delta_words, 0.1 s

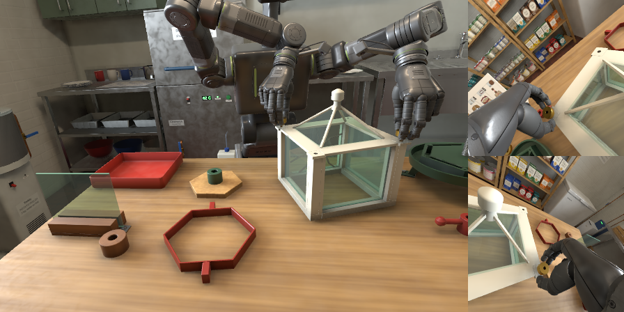R 117 208 733, 0 100 0, -52 0 -86, 31, tips 15 24 124, 24 70 126, 6 70 126, -10 40 62, -22 39 56. L 357 209 573, 0 100 1, 17 -1 99, 30, tips 15 -24 124, 24 -69 125, 6 -69 125, -10 -40 62, -22 -40 58. Base. Camera 399, -3 39 92, 100 7 0

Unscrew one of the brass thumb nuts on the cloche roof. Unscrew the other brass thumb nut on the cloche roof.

R near 1 cw 26 open 1t500500500i500500500m500500500r500500502l500500502 L right 1 near 1 cw 23 open 1t500500500i500500500m500500500r500500501l500500502 B500500500
